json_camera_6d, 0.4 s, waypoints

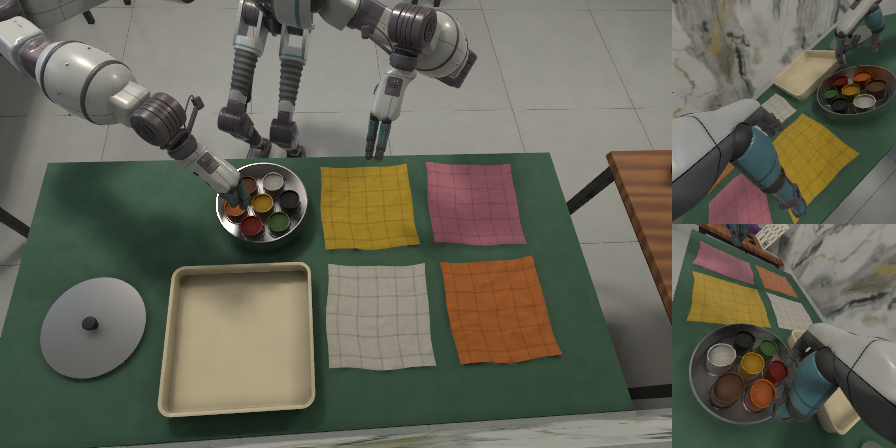R -264 -71 1033, -5 42 90, 81 54 -21, 42, tips 21 15 153, 22 101 154, 9 54 93. L 105 -232 1044, -5 42 90, 22 -88 43, 119, tips 21 13 152, 30 -130 154, 6 -130 154. Base. Camera 1850, 5 -42 -90
{"right": {"position": [-0.264, -0.071, 1.033], "rotation": [0.582, -0.724, 0.369, 0.812, 0.544, -0.212], "gripper": 0.042, "thumb": [0.021, 0.015, 0.153], "index": [0.022, 0.101, 0.154], "middle": [0.009, 0.054, 0.093]}, "left": {"position": [0.105, -0.232, 1.044], "rotation": [-0.974, -0.221, 0.045, 0.219, -0.878, 0.425], "gripper": 0.119, "thumb": [0.021, 0.013, 0.152], "index": [0.030, -0.130, 0.154], "middle": [0.006, -0.130, 0.154]}, "base": [0.000, 0.000, 0.000]}

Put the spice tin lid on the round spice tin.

{"right": {"position": [-0.387, 0.029, 0.979], "rotation": [0.826, -0.492, 0.274, 0.561, 0.760, -0.329], "gripper": 0.044, "thumb": [0.021, 0.014, 0.153], "index": [0.022, 0.103, 0.154], "middle": [0.009, 0.054, 0.093]}, "left": {"position": [0.105, -0.232, 1.044], "rotation": [-0.974, -0.220, 0.045, 0.218, -0.879, 0.424], "gripper": 0.119, "thumb": [0.021, 0.013, 0.152], "index": [0.030, -0.130, 0.154], "middle": [0.006, -0.130, 0.154]}, "base": [0.000, 0.000, 0.000]}
